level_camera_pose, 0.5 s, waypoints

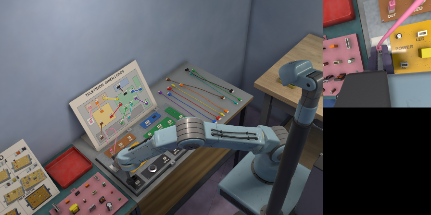R -301 1276 909, -46 77 44, 70 2 71, 10. Base. Camera 1343, -5 71 70, 100 7 0
R425819477454577544570502571010 B500500500

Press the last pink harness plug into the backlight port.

R425821477454577545570500571000
